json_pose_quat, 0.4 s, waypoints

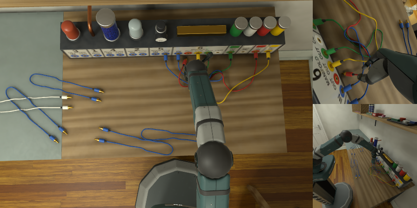R 691 155 68, 54 38 -75, -58 -48 -66, 8, tips 15 30 124, 15 64 126, 6 44 75. Base. Camera 366 235 1276, 13 2 -99, 19 -98 1
{"arm": {"position": [0.691, 0.155, 0.068], "rotation": [0.311, -0.842, 0.406, -0.171], "gripper": 0.008, "thumb": [0.015, 0.030, 0.124], "index": [0.015, 0.064, 0.126], "middle": [0.006, 0.044, 0.075]}, "base": [0.000, 0.000, 0.000]}

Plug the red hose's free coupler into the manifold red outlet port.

{"arm": {"position": [0.717, 0.172, 0.028], "rotation": [0.311, -0.839, 0.413, -0.173], "thumb": [0.015, 0.031, 0.124], "index": [0.016, 0.064, 0.126], "middle": [0.006, 0.043, 0.074]}}
